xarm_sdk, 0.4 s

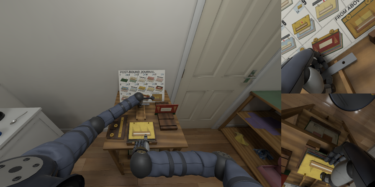R 373 82 99, 93 19 -31, -32 3 -95, 28, tips 15 25 124, 21 68 126, 4 68 126, -12 69 122, -28 71 109. L 699 221 17, 5 2 -100, -94 -34 -5, 9, tips 17 -29 107, 18 -63 108, 6 -43 74, -10 -40 66, -21 -39 60. Base. Camera 131 27 632, 74 25 -63, 32 -95 0
right.set_servo_cartesian([372.8, 82.5, 98.6, -107.9, 5.0, -80.1])
right.set_gripper_position(246)
right.move_thumb(14.8, 25.3, 124.5)
right.move_index(20.6, 68.0, 125.6)
right.move_middle(3.7, 68.3, 125.6)
right.move_ring(-12.2, 69.3, 121.7)
right.move_little(-27.9, 70.7, 109.2)
left.set_servo_cartesian([698.9, 220.5, 16.6, -177.1, 0.0, -70.2])
left.set_gripper_position(80)
left.move_thumb(17.2, -29.3, 106.9)
left.move_index(17.7, -63.3, 108.5)
left.move_middle(6.4, -43.4, 74.2)
left.move_ring(-10.1, -40.0, 65.8)
left.move_little(-21.1, -39.2, 59.5)
base.move(0.0, 0.0, 0.0)

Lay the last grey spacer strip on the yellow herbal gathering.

right.set_servo_cartesian([405.8, 41.3, 137.1, -116.5, 17.6, -112.2])
right.set_gripper_position(262)
right.move_thumb(14.9, 24.1, 124.5)
right.move_index(20.5, 68.8, 125.6)
right.move_middle(3.6, 69.1, 125.6)
right.move_ring(-12.2, 70.2, 121.7)
right.move_little(-27.9, 71.5, 109.2)
left.set_servo_cartesian([699.0, 220.6, 16.5, -177.1, 0.0, -70.2])
left.set_gripper_position(59)
left.move_thumb(17.2, -29.8, 105.9)
left.move_index(18.3, -59.3, 107.0)
left.move_middle(6.5, -43.3, 71.2)
left.move_ring(-10.1, -40.0, 62.8)
left.move_little(-21.1, -39.2, 56.5)
